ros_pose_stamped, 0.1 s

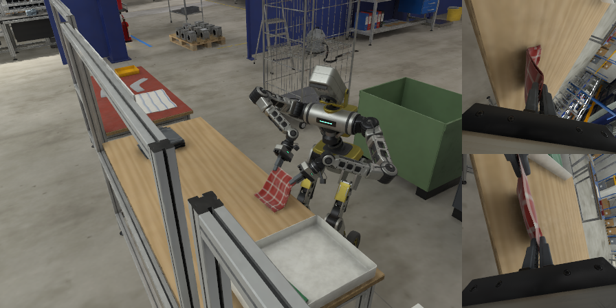R 476 -89 925, 79 3 -61, 60 -25 76, 5. L 532 43 924, 52 -59 -61, 60 -26 76, 5. Base. Camera 1816 787 1977, -64 -57 -51, -63 77 -6
right_pose: {position: {x: 0.4761, y: -0.0891, z: 0.9245}, orientation: {x: 0.707, y: 0.553, z: 0.357, w: 0.257}}
right_gripper: {position: 0.0047}
left_pose: {position: {x: 0.5319, y: 0.0433, z: 0.9242}, orientation: {x: 0.787, y: 0.433, z: 0.097, w: 0.430}}
left_gripper: {position: 0.0053}
base: {forward: 0.0000, left: 0.0000, turn_left: 0.000}

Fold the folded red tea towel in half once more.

right_pose: {position: {x: 0.4862, y: -0.0932, z: 0.9375}, orientation: {x: 0.717, y: 0.553, z: 0.352, w: 0.238}}
right_gripper: {position: 0.0030}
left_pose: {position: {x: 0.5425, y: 0.0389, z: 0.9377}, orientation: {x: 0.791, y: 0.444, z: 0.085, w: 0.413}}
left_gripper: {position: 0.0038}
base: {forward: 0.0001, left: 0.0000, turn_left: 0.000}
